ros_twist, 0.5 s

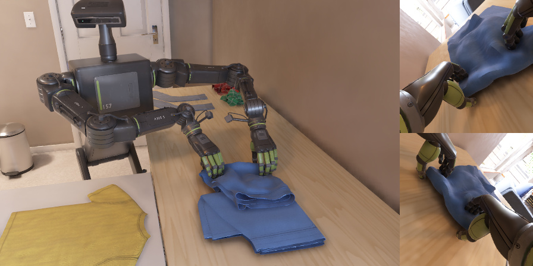R 438 216 805, 13 3 -99, 97 21 13, 61, tips 15 9 125, 21 85 125, 4 85 125, -13 85 122, -28 87 109. L 495 378 798, 9 -2 -100, -95 28 -9, 60, tips 15 -9 124, 21 -84 126, 4 -85 125, -12 -85 122, -27 -87 109. Base. Camera 1350 -303 1423, -81 42 -41, 47 88 -2

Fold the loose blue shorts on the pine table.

right_twist: {linear: {x: 0.001, y: 0.000, z: -0.006}, angular: {x: 0.00, y: 0.00, z: 0.00}}
right_gripper: {position: 0.061}
right_thumb: {thumb_x: 0.000, thumb_y: 0.000, thumb_z: 0.000}
right_index: {index_x: 0.001, index_y: -0.001, index_z: 0.002}
right_middle: {middle_x: 0.002, middle_y: -0.001, middle_z: 0.002}
right_ring: {ring_x: 0.000, ring_y: 0.000, ring_z: 0.000}
right_little: {little_x: 0.000, little_y: 0.000, little_z: 0.000}
left_twist: {linear: {x: 0.002, y: 0.000, z: 0.000}, angular: {x: 0.00, y: 0.00, z: 0.00}}
left_gripper: {position: 0.059}
left_thumb: {thumb_x: -0.002, thumb_y: 0.001, thumb_z: 0.000}
left_index: {index_x: -0.001, index_y: -0.001, index_z: -0.002}
left_middle: {middle_x: 0.000, middle_y: 0.000, middle_z: 0.000}
left_ring: {ring_x: 0.000, ring_y: 0.000, ring_z: 0.000}
left_little: {little_x: 0.000, little_y: 0.000, little_z: 0.000}
cmd_vel: {linear: {x: 0.000, y: 0.000}, angular: {z: 0.000}}
